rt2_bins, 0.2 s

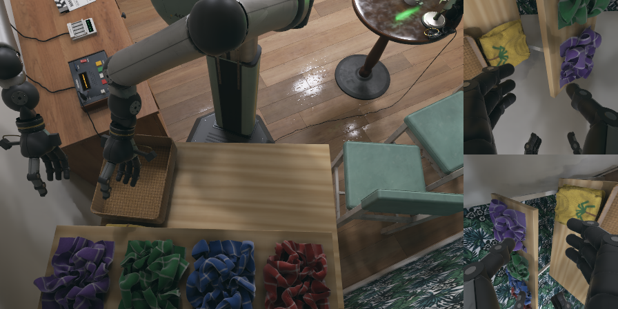R 666 -227 1196, 64 31 -70, -63 -31 -71, 69, tips 0 -45 145, 23 42 146, 0 42 147, -23 42 147. L 613 -56 1189, 71 0 -70, 70 -1 71, 69, tips 0 44 145, 23 -43 146, 0 -42 147, -23 -43 147. Base. Camera 729 338 2008, -34 -15 -93, -35 94 -3

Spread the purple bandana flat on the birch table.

0 132 129 126 128 128 128 114 128 128 128 128 128 128 128 128 128 128 128 128 132 129 126 128 129 128 115 128 128 128 128 128 128 128 128 128 128 128 128 149 134 123
